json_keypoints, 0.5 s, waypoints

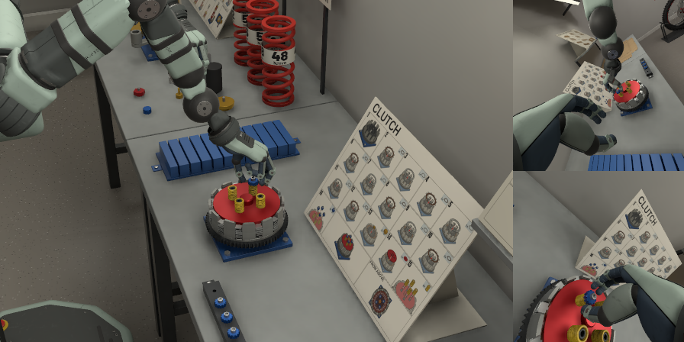R 515 -218 121, -1 -1 -100, 91 -42 0, 27, tips 13 19 104, 20 59 105, 6 60 105, -8 34 55. L 458 31 253, -5 -26 -96, -51 84 -20, 29, tips 13 -18 105, 20 -60 105, 5 -60 106, -8 -34 55. Base. Camera 95 -1469 1054, 27 78 -57, 94 -33 -1
{"right": {"points": [516.3, -216.1, 241.4, 493.8, -207.7, 121.5, 536.7, -227.3, 121.4], "thumb": [12.9, 19.5, 104.3], "index": [20.2, 58.9, 104.8], "middle": [5.6, 59.6, 104.8], "ring": [-8.4, 34.0, 54.9]}, "left": {"points": [464.3, 61.7, 368.4, 445.9, 51.4, 247.7, 470.9, 10.2, 257.4], "thumb": [12.6, -18.4, 104.7], "index": [20.3, -60.1, 105.2], "middle": [5.5, -60.2, 105.7], "ring": [-8.1, -33.6, 55.3]}, "base": [0.0, 0.0, 0.000]}

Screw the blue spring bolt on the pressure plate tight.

{"right": {"points": [514.7, -218.3, 236.5, 491.0, -219.3, 116.5, 538.1, -219.4, 116.5], "thumb": [13.0, 19.6, 104.3], "index": [20.2, 59.0, 104.8], "middle": [5.7, 60.0, 104.8], "ring": [-8.3, 34.2, 55.3]}, "left": {"points": [464.2, 60.4, 368.5, 445.8, 50.2, 247.9, 470.8, 9.2, 257.5], "thumb": [12.7, -18.2, 104.7], "middle": [5.5, -60.3, 105.7], "ring": [-8.1, -33.8, 54.6]}}
